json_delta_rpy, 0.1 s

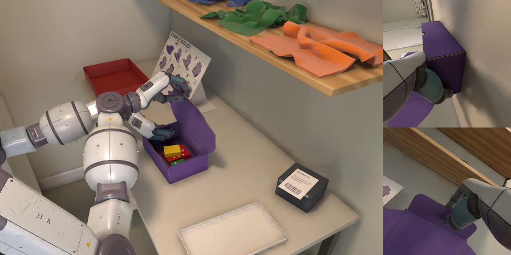R 646 135 267, 82 5 -57, 56 2 82, 0, tips 21 47 153, 28 66 154, 7 66 154. L 635 247 44, 89 5 -45, -5 100 1, 3, tips 22 -43 153, 31 -67 154, 7 -68 155. Base. Camera 264 -706 779, 36 73 -58, 89 -45 -1

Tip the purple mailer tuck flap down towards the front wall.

{"right": {"position": {"x": -3.2, "y": -0.6, "z": -4.9}, "rotation": {"roll": -0.1, "pitch": -1.8, "yaw": 0.0}}, "left": {"grip": 0.00}}
